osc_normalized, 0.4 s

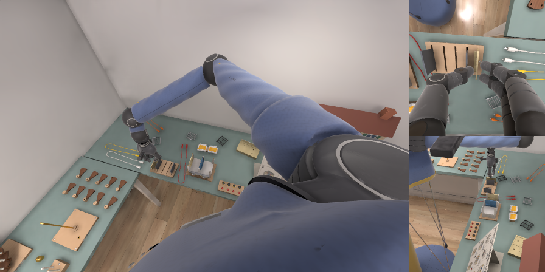R 681 30 102, 3 3 -100, 71 71 4, 11, tips 0 -18 176, 15 16 178, -15 16 178. Base. Camera 124 -41 936, 53 -30 -79, -49 -87 0

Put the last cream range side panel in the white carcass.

[0.009, 0.015, -0.020, 0.000, 0.000, 0.000, 0.86, 0.000, 0.000, 0.000, 0.000, 0.000, 0.000, 0.000, 0.000, 0.000, 0.000, 0.000, 0.000]
